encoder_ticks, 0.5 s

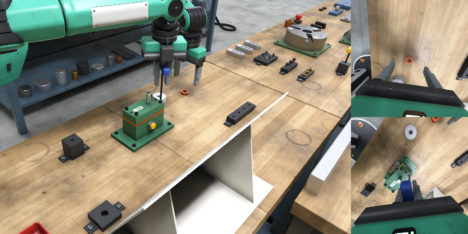R joints 109 -15 -101 48 -66 91 109, 630 188 168, 0 -1 -100, 74 67 -1, 17. L joints 116 59 -120 94 102 -81 -73, 604 419 67, 0 0 -100, 97 -23 0, 80. Torso joints 533. Camera 985 -468 580, -34 74 -58, 88 46 7
3289,1879,899,2593,1298,3086,3287,17,3365,2721,679,3117,3210,1125,1215,80,533

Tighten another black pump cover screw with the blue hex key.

3264,1884,951,2599,1239,3109,2592,0,3364,2722,679,3117,3210,1125,1215,80,533
